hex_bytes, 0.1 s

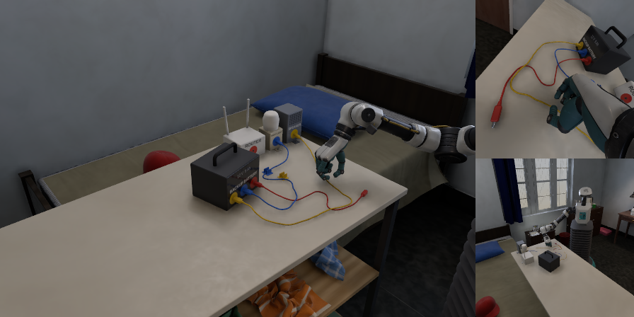R 296 745 1130, 8 98 -18, -90 0 -44, 7, tips 17 31 106, 18 63 108, 6 44 74, -10 40 66, -21 39 60. Base. Camera 767, 0 51 86, 100 1 0

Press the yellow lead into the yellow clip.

7F880184A800800800EE4800800800800800800800800800800800800800800800800800800
